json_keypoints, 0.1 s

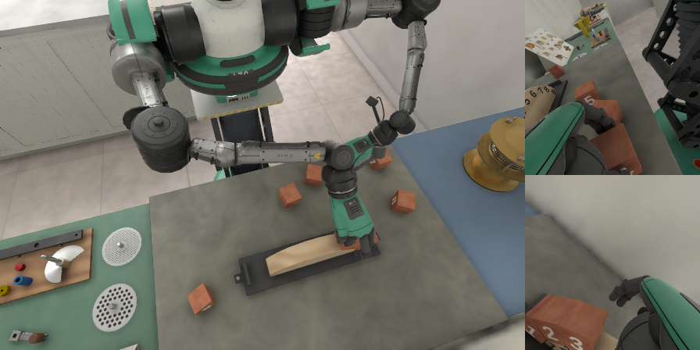R 529 155 157, 9 2 -100, 99 12 9, 77, tips 15 1 125, 23 93 125, 7 93 125, -10 40 66, -21 39 59. L 271 268 56, -19 -13 -97, -18 98 -10, 44, tips 15 -15 124, 23 -74 125, 5 -74 126, -10 -41 58, -22 -41 53. Base. Camera 651 -95 759, -49 13 -86, 28 96 -1
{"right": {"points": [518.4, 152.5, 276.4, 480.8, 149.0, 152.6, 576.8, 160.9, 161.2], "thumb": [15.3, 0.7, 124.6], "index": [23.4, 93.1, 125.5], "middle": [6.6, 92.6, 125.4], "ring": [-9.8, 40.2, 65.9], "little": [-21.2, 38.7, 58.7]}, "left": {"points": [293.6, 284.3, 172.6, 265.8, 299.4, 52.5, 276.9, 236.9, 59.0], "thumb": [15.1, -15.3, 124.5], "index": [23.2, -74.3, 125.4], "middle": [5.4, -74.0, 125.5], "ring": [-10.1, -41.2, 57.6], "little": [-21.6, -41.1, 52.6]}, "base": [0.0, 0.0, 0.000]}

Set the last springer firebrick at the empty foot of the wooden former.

{"right": {"points": [517.4, 135.5, 280.2, 482.3, 122.3, 156.3, 574.7, 150.1, 165.1], "thumb": [15.3, 0.1, 124.5], "index": [23.4, 93.0, 125.5], "middle": [6.6, 93.3, 125.3], "ring": [-9.9, 40.2, 65.9], "little": [-20.9, 38.8, 58.7]}, "left": {"points": [310.3, 275.5, 206.8, 284.1, 278.2, 87.2, 299.8, 231.8, 92.8], "thumb": [18.1, -52.7, 113.3], "index": [21.6, -54.8, 120.8], "middle": [5.2, -55.1, 119.1], "ring": [-10.3, -41.8, 56.5], "little": [-21.6, -42.0, 50.7]}}
